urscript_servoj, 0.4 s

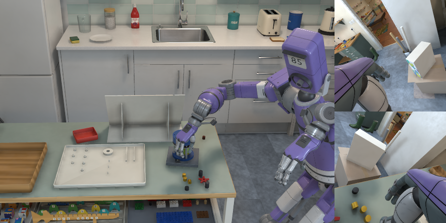R joints 86 55 -66 109 57 -62 28, 541 -178 132, 0 -1 -100, 91 42 0, 33, tips 15 23 124, 24 71 125, 7 71 125, -10 40 66. L joints 49 86 23 127 84 -108 49, 362 385 397, 0 0 -100, -94 -34 0, 96, tips 15 12 123, 21 -106 124, 4 -106 125, -13 -107 122. Torso joints 435. Base. Camera 1018 1305 1169, -22 -86 -47, -97 24 2
servoj([1.5054, 0.9610, -1.1456, 1.8969, 1.0026, -1.0814, 0.4936]) # right
rq_move(167) # right
set_thumb([0.015, 0.023, 0.124]) # right
set_index([0.024, 0.071, 0.125]) # right
set_middle([0.007, 0.071, 0.125]) # right
set_ring([-0.010, 0.040, 0.066]) # right
servoj([0.8544, 1.5078, 0.4086, 2.2080, 1.4631, -1.8849, 0.8631]) # left
rq_move(0) # left
set_thumb([0.015, 0.012, 0.123]) # left
set_index([0.021, -0.106, 0.124]) # left
set_middle([0.004, -0.106, 0.125]) # left
set_ring([-0.013, -0.107, 0.122]) # left
set_torso([0.435])
set_base([0.000, 0.000, 0.0000])

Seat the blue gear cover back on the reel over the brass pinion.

servoj([1.5888, 1.0999, -1.0384, 1.7388, 1.6059, -1.1310, -0.3322]) # right
set_thumb([0.015, 0.023, 0.125]) # right
set_index([0.024, 0.071, 0.126]) # right
set_ring([-0.010, 0.041, 0.066]) # right
servoj([0.8539, 1.5084, 0.4080, 2.2075, 1.4627, -1.8839, 0.8627]) # left
set_base([0.000, 0.000, -0.0004])
